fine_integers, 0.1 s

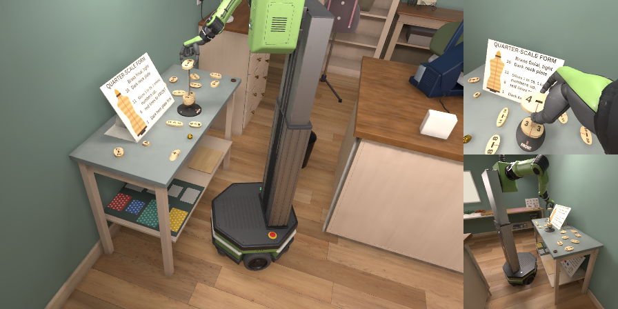R 376 -297 1063, 17 36 -92, 92 -40 1, 32, tips 14 14 124, 15 79 125, 6 45 63, -10 43 55. Base. Camera 379 1326 1811, -12 -76 -64, -99 11 6
37633,-29681,106314,-24083,-15816,-5122,3228,1419,1435,12427,1463,7863,12538,619,4464,6296,-995,4289,5542,0,0,0

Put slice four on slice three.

37681,-29747,105817,-23774,-15750,-5388,1760,1525,2679,12292,1576,6665,12402,620,4471,6296,-993,4293,5535,2,0,-1
